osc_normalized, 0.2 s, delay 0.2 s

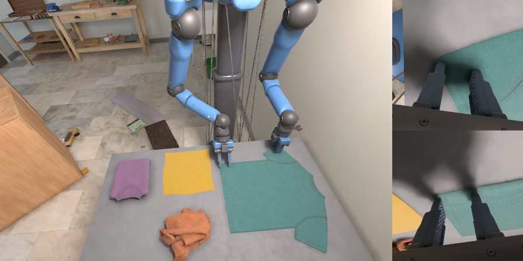R 340 -84 821, 58 0 -82, 0 100 0, 38. L 269 213 817, 0 0 -100, 100 0 0, 36. Base. Camera 847 -215 1643, -68 0 -73, 7 100 -6

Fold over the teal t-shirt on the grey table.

[0.000, 0.000, -0.014, 0.000, 0.000, 0.000, 0.19, 0.000, -0.001, -0.012, 0.000, 0.000, 0.000, 0.24, 0.000, 0.000, 0.000]
